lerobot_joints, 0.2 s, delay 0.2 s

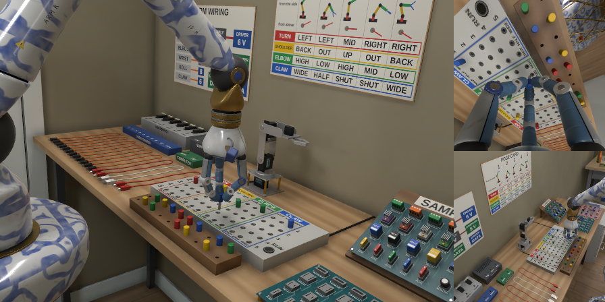R joints 0 26 -9 109 5 46 -132, 489 -57 68, -1 0 -100, -50 87 0, 7, tips 0 -12 146, 10 6 146, -10 6 146. Torso joints 502. Base. Camera -33 -687 415, 62 73 -29, 78 -63 7
{"j1.pos": 0.5, "j2.pos": 26.0, "j3.pos": -8.8, "j4.pos": 109.2, "j5.pos": 5.5, "j6.pos": 45.6, "j7.pos": -132.2, "grip.pos": 5, "thumb_x.pos": 0.0, "thumb_y.pos": -11.9, "thumb_z.pos": 145.7, "index_x.pos": 10.1, "index_y.pos": 5.6, "index_z.pos": 146.3, "middle_x.pos": -10.1, "middle_y.pos": 5.5, "middle_z.pos": 145.9, "t1.pos": 501.9, "forward.pos": 0.0, "left.pos": 0.0, "turn_left.pos": 0.0}

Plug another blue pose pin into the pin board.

{"j1.pos": 6.2, "j2.pos": 38.5, "j3.pos": -9.8, "j4.pos": 88.3, "j5.pos": 7.5, "j6.pos": 53.7, "j7.pos": -138.3, "grip.pos": 0, "thumb_x.pos": 0.0, "thumb_y.pos": -0.9, "thumb_z.pos": 139.7, "index_x.pos": -6.0, "index_y.pos": -3.4, "index_z.pos": 136.3, "middle_x.pos": 4.9, "middle_y.pos": -2.5, "middle_z.pos": 136.9, "t1.pos": 501.6, "forward.pos": 0.1, "left.pos": 0.1, "turn_left.pos": 0.0}
